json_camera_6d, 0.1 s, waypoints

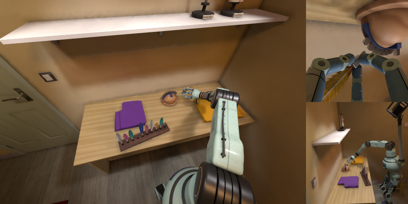R 287 -90 1035, -71 -23 66, -69 4 -73, 9, tips 0 -13 146, 10 6 146, -11 7 146. Base. Camera 834, 0 -66 -76
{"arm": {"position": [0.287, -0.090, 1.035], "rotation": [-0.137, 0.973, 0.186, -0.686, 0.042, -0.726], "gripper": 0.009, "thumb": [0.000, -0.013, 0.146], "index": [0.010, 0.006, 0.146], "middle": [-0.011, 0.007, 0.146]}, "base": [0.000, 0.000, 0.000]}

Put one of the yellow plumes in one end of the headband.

{"arm": {"position": [0.265, -0.104, 1.057], "rotation": [-0.142, 0.972, 0.186, -0.684, 0.039, -0.729], "gripper": 0.000, "thumb": [-0.001, -0.004, 0.142], "index": [0.009, 0.005, 0.145], "middle": [-0.003, -0.003, 0.140]}, "base": [0.000, 0.000, 0.000]}
